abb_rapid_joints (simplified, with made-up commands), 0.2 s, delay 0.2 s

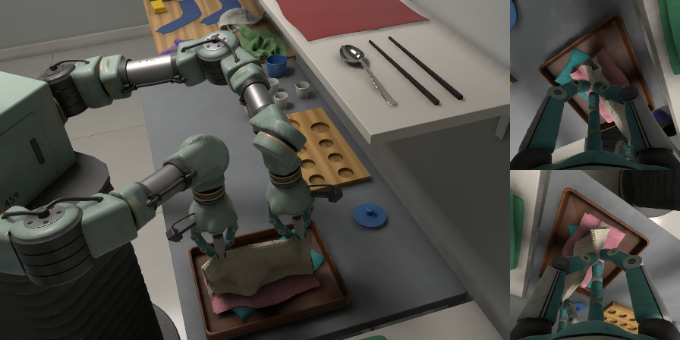R joints 100 -2 -99 80 -114 103 99, 489 83 143, 4 -5 -100, -64 76 -6, 7, tips 0 -5 144, 12 8 148, -10 10 147. L joints 103 28 -108 78 -110 91 -30, 616 188 144, 13 2 -99, 63 -77 7, 9, tips 0 6 145, 11 -11 148, -13 -9 148. Torso joints 329. Base. Camera 870 -439 899, -36 67 -65, 90 43 -6
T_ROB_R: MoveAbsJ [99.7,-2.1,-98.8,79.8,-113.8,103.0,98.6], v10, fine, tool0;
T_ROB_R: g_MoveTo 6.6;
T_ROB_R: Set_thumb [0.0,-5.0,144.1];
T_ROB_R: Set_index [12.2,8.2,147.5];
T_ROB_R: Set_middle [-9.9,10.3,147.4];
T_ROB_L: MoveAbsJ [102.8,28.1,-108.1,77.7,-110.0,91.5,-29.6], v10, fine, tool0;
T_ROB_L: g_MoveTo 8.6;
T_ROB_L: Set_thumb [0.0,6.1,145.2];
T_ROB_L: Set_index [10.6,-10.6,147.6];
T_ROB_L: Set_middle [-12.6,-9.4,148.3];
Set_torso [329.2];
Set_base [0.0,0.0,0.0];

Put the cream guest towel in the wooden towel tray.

T_ROB_R: MoveAbsJ [96.6,-10.7,-103.1,80.5,-119.7,102.1,108.9], v200, fine, tool0;
T_ROB_R: g_MoveTo 0.0;
T_ROB_R: Set_thumb [0.0,2.2,139.9];
T_ROB_R: Set_index [10.3,5.8,146.5];
T_ROB_R: Set_middle [-10.4,5.6,146.3];
T_ROB_L: MoveAbsJ [96.3,40.3,-104.7,87.8,-109.2,82.3,-27.5], v300, fine, tool0;
T_ROB_L: g_MoveTo 0.0;
T_ROB_L: Set_thumb [0.0,-2.5,140.3];
T_ROB_L: Set_index [10.1,-5.6,146.6];
T_ROB_L: Set_middle [-10.4,-5.4,146.8];
Set_base [0.0,-0.1,0.0];
